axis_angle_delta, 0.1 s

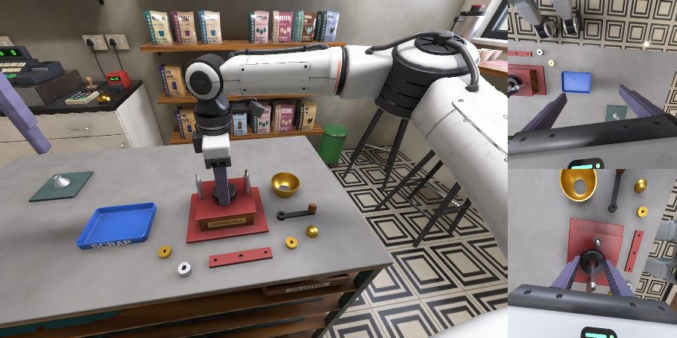R 501 -80 91, 0 0 -100, -98 19 0, 60. L 530 270 265, 0 0 -100, 0 100 0, 128. Base. Camera 151 -30 434, 73 -27 -63, -35 -94 0

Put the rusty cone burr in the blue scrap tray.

right position: 0.0 0.0 0.0; gripper: 4.7
left position: 0.0 0.0 0.0
base: 0.0 0.0 0.0
